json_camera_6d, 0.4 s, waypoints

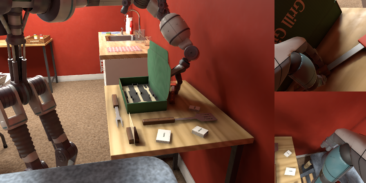R 17 -269 667, 1 92 39, 85 20 -49, 119, tips 21 -14 152, 30 130 154, 6 130 155. L 214 2 1238, 7 98 20, 98 -4 -19, 22, tips 21 -37 153, 30 -79 155, 6 -80 154. Base. Camera 502, -1 -92 -38
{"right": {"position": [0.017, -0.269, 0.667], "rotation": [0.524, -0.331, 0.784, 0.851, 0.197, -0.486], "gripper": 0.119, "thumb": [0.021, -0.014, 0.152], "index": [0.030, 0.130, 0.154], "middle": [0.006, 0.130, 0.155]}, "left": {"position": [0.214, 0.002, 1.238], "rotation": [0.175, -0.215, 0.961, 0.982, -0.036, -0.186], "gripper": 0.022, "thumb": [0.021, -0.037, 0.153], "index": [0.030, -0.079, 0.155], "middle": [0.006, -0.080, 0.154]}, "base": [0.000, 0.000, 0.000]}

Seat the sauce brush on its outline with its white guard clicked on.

{"right": {"position": [0.018, -0.269, 0.667], "rotation": [0.524, -0.330, 0.785, 0.851, 0.198, -0.486], "gripper": 0.119, "thumb": [0.021, -0.014, 0.152], "index": [0.030, 0.130, 0.154], "middle": [0.006, 0.130, 0.155]}, "left": {"position": [0.215, -0.018, 1.229], "rotation": [0.177, -0.213, 0.961, 0.981, -0.043, -0.190], "gripper": 0.007, "thumb": [0.024, -0.064, 0.143], "index": [0.029, -0.058, 0.148], "middle": [0.006, -0.071, 0.150]}, "base": [0.000, 0.000, 0.000]}
